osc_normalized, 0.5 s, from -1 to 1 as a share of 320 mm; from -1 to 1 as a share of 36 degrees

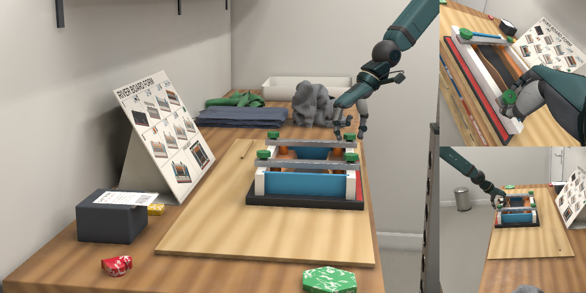R 350 -403 113, 11 4 -99, 41 -91 1, 27, tips 15 18 124, 16 76 125, 7 43 74. Base. Camera 1992 -430 462, -96 -19 -23, -19 98 -1

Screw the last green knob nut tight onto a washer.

[0.004, 0.007, 0.000, -0.372, 0.420, 0.768, 0.44, 0.000, 0.000, 0.000, 0.000, 0.000, 0.000, 0.000, 0.000, 0.000, 0.000, 0.000, 0.000]
